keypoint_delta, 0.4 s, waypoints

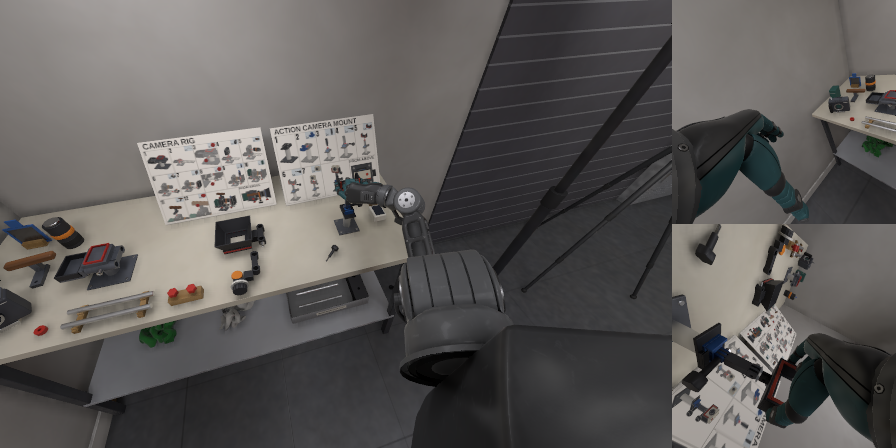R 44 512 674, -28 17 95, -96 0 -28, 43, tips 15 9 125, 15 89 125, 6 45 63, -11 43 56. L -476 295 -128, -12 98 16, 98 14 -12, 96, tips 15 12 123, 21 -106 124, 4 -106 125, -13 -107 122. Base. Head -86 46. Camera 1570, 0 72 69, 100 0 0

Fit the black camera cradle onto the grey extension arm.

R500508500485498497515498506t501524497i501476498m500499501r500500500 L500500500 B500500500 E501500
